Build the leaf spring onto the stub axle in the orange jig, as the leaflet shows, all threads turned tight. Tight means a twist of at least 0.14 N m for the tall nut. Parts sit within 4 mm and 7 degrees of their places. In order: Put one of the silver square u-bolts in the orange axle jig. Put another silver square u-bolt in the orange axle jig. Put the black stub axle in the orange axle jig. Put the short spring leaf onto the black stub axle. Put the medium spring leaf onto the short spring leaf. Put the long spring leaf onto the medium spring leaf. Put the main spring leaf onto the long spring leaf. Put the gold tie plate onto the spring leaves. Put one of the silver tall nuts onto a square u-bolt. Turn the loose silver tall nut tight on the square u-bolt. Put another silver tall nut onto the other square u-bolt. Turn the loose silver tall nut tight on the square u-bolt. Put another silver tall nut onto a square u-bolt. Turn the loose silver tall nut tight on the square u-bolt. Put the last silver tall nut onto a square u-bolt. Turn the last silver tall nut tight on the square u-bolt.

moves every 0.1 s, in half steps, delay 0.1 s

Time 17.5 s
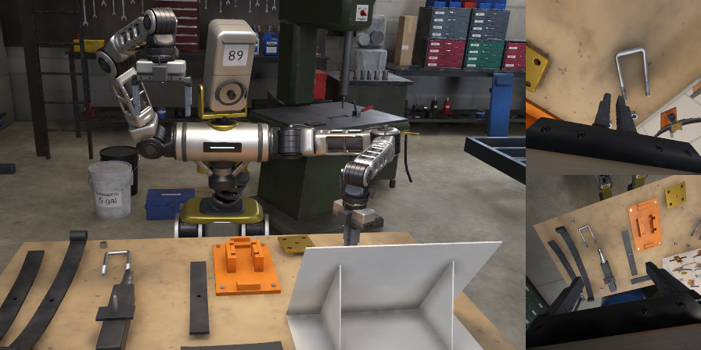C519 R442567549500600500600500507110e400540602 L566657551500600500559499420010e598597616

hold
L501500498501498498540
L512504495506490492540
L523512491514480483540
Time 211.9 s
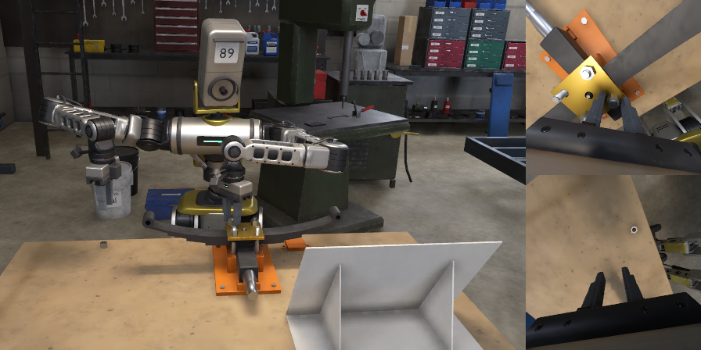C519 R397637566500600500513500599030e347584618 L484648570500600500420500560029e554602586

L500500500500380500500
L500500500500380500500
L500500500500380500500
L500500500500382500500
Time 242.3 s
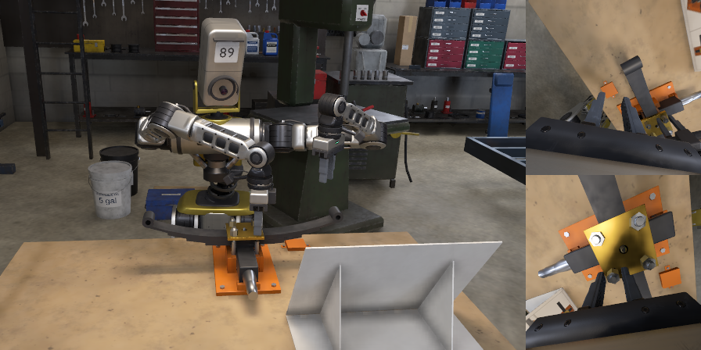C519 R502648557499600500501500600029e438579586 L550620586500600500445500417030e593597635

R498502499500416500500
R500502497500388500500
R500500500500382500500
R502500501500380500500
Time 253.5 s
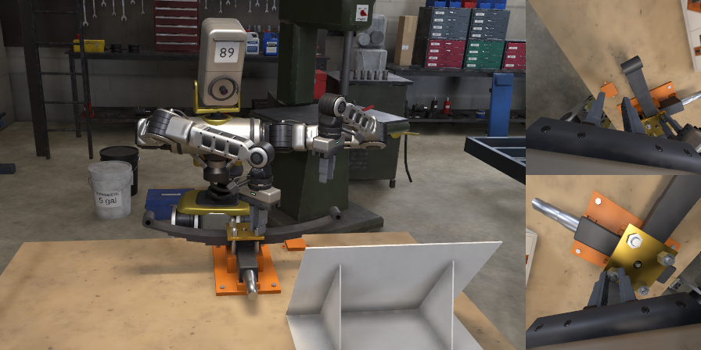C519 R502648557499600500432500574018e436583584 L550620586500600500445500417030e593597635

R500500497498618499500
R498500499498616499500
R498500499500580500500
R498500499501534498500
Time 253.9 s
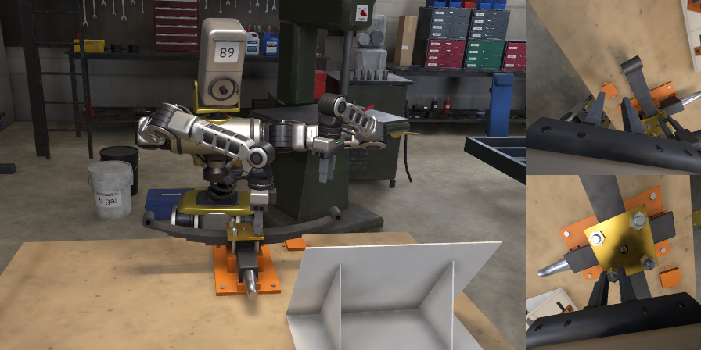C519 R502648557499600500509500600018e438580586 L550620586500600500445500417030e593597635

hold
hold
R498500499500500500511
hold
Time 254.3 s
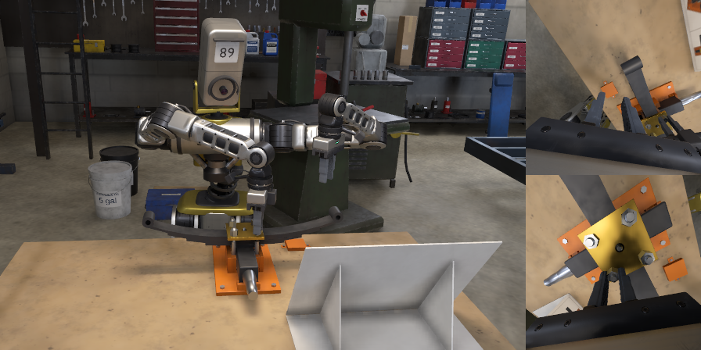C519 R502648557500600500516500599018e438579586 L550620586500600500445500417030e593597635

hold
hold
R502500501500496500500
R500500500500460500500
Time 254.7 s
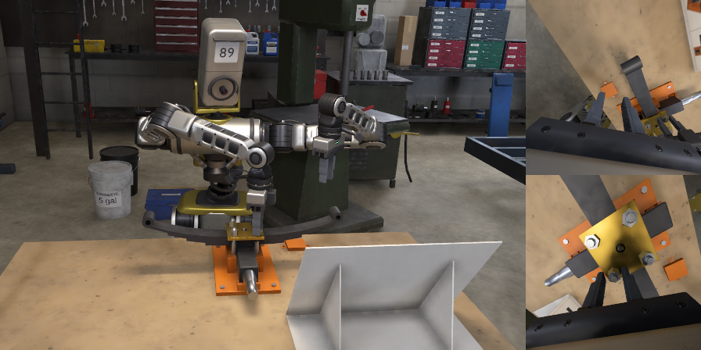C519 R502648557500600500516500599029e438579586 L550620586500600500445500417030e593597635

R500500500500414500500
R500500500500388500500
R500502500500382500500
R500500500500382500500
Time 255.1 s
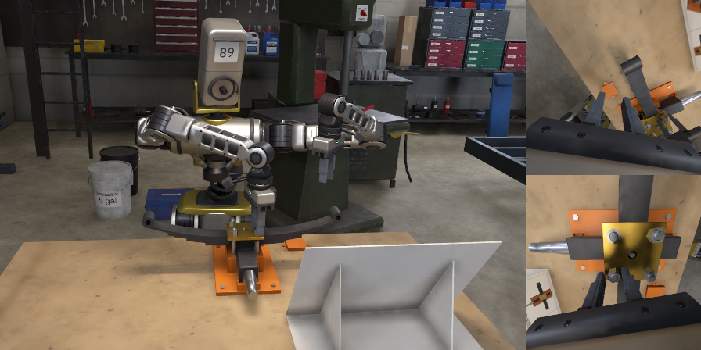C519 R502648557500600500455500589029e437581585 L550620586500600500445500417030e593597635

R500500500500382500500
R500500500500380500500
R500502500500380500500
R500500500500380500500
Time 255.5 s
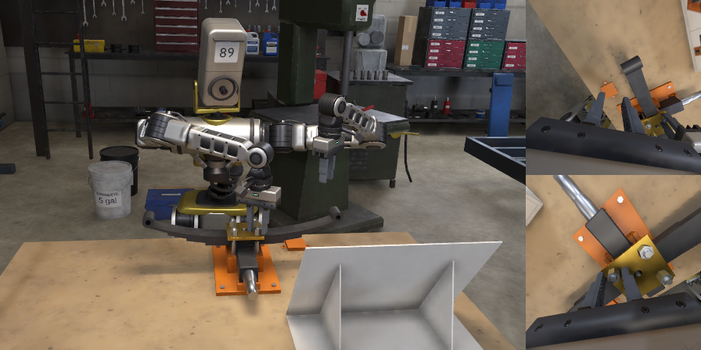C519 R502648557500600500403500523029e435585583 L550620586500600500445500417030e593597635

R500500500500382500500
R500500500499382502500
R500500500499380502500
R502500501500380500500
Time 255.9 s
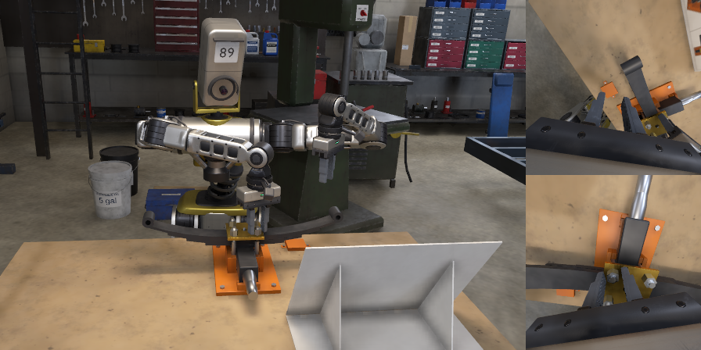C519 R502648557500600500420499441029e435588582 L550620586500600500445500417030e593597635

R500500500500382500500
R500500500500382500500
R500500500502380501500
R500500500502380501500
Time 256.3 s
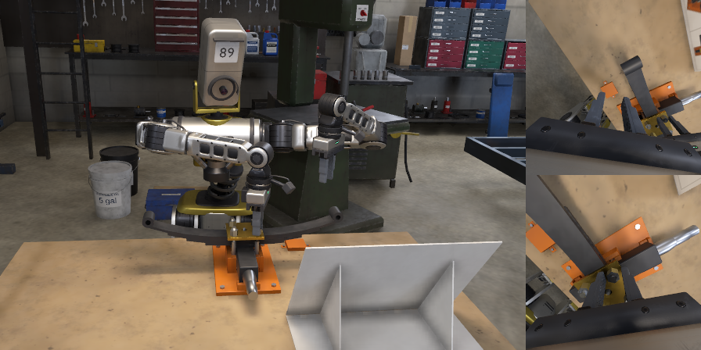C519 R502648557500600500494500400029e434591581 L550620586500600500445500417030e593597635

R500502500500382500500
R500500500500382500500
R500500500500380500500
R500500500500380500500
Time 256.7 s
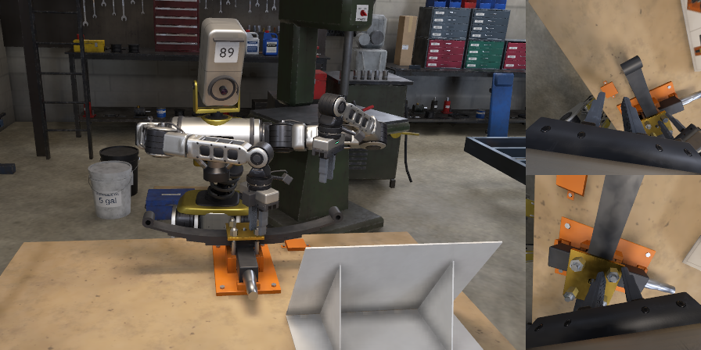C519 R502648557500600500573500431029e434593581 L550620586500600500445500417030e593597635

R500500500500382500500
R500500500500382500500
R500500500502384501471
R500500500502420501500
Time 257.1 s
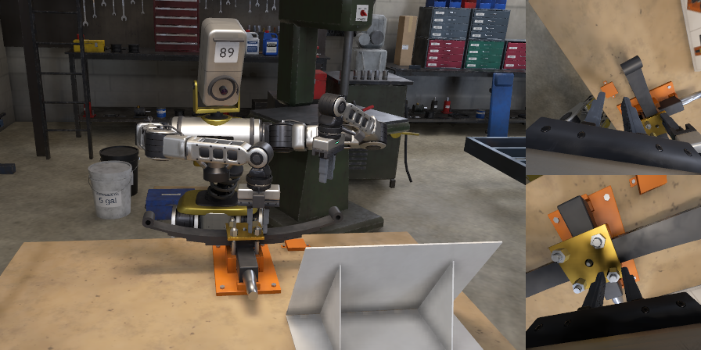C519 R502648557500600500599500511029e434595580 L550620586500600500445500417030e593597635

R500500500500466500500
hold
R500500500500502500500
R500500500500540500500
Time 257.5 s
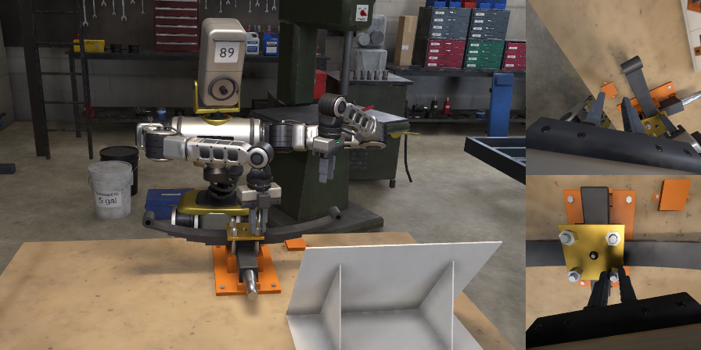C519 R502648557500600500593500536018e434596580 L550620586500600500445500417030e593597635

R500500500500586500500e500486503
R500500500500612500500
R500500500500618500500
R500500500500620500500
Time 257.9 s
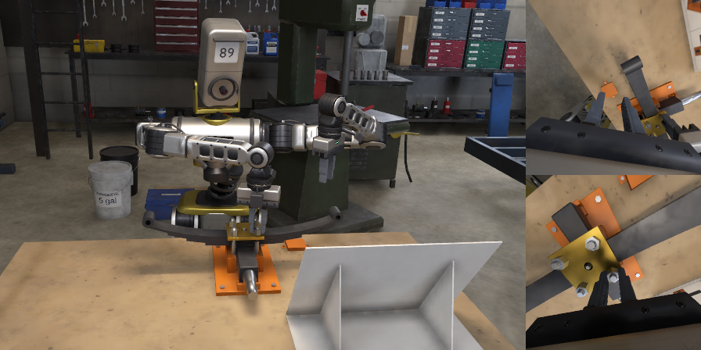C519 R502648557500600500597500475018e434594580 L550620586500600500445500417030e593597635

R500500500500620500500
R500500500500618500500
R501500498501618498500
R501500498500620497500
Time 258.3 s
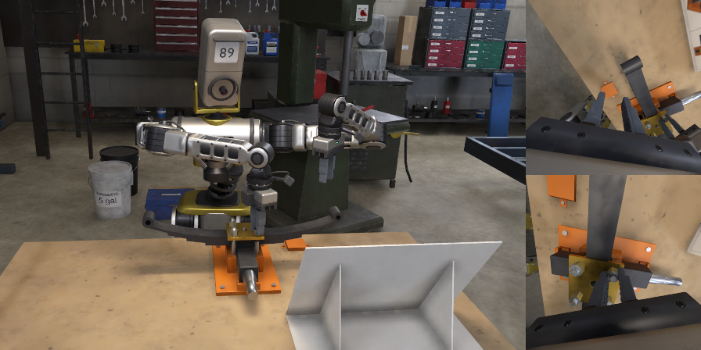C519 R502648557499600500543500410018e434592581 L550620586500600500445500417030e593597635

R501500498498620499500
R501500498498620499500
R501500498498620499500
R501500498500620497500
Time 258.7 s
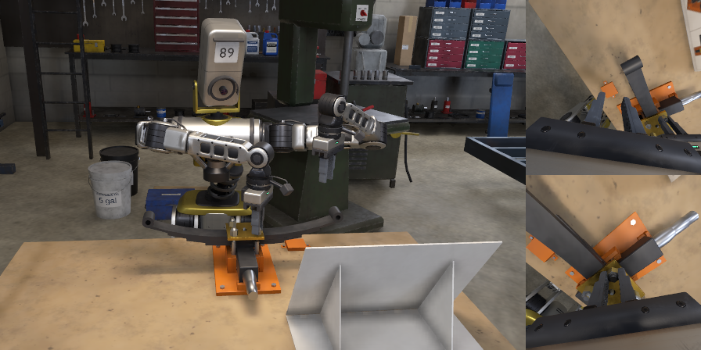C519 R502648557499600500458499409018e435590581 L550620586500600500445500417030e593597635

R501500498500618497500
R501500498500618497500
R501500498500620500500
R500500497500620500500
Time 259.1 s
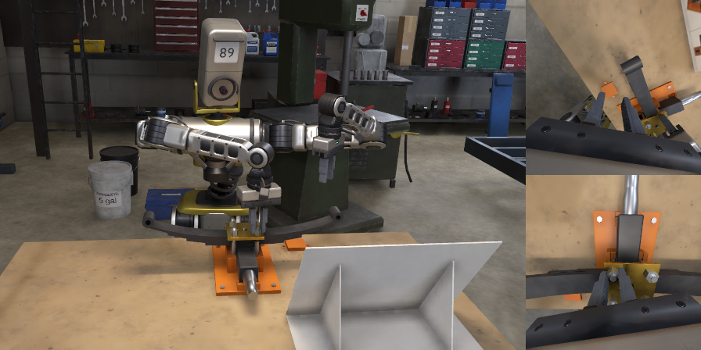C519 R502649557499600500404499473018e435588582 L550620586500600500445500417030e593597635

R500500497498620499500e505480507
R500500497498620499500
R500500497500620497500
R500500497500618497500
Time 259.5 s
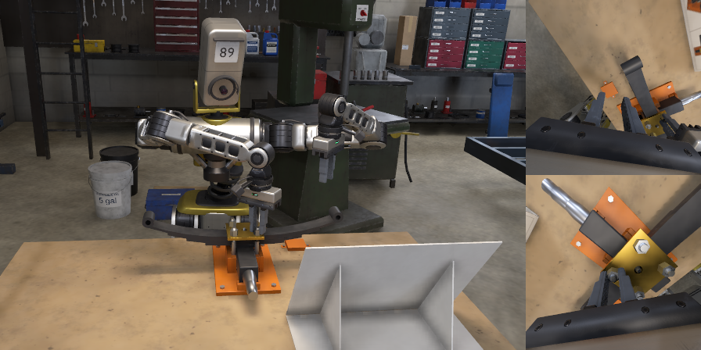C519 R502649557499600500418500557018e436584584 L550620586500600500445500417030e593597635

R500500497500618500500
R500500497500620500500
R498500499500618500500
R498500499500580500500
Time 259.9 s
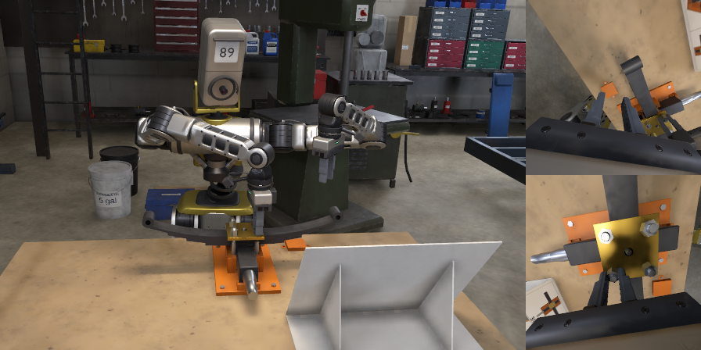C519 R502649557500600500491500600018e437582585 L550620586500600500445500417030e593597635

R498500499500534500500
hold
hold
R498500499500500500511
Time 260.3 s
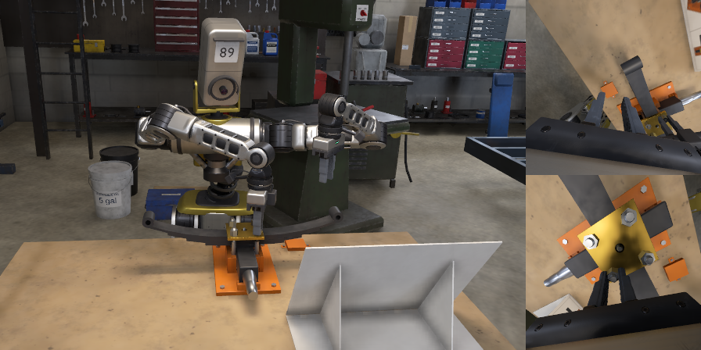C519 R502649557500600500516500599018e438580586 L550620586500600500445500417030e593597635

hold
R500500500501496498500
R502500501501460498500
R502500501500414500500
